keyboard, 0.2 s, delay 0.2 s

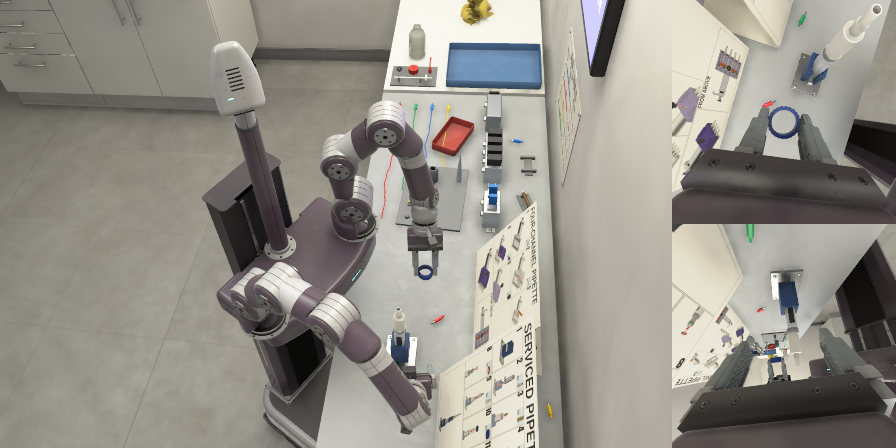R 34 1481 742, 0 66 75, -100 1 0, 94. L 103 1478 1047, -2 91 -42, -100 0 5, 42. Base. Camera 1707, -8 76 64, 99 10 0

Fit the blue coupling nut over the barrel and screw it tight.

L> a18 r16 s29 e8 x10
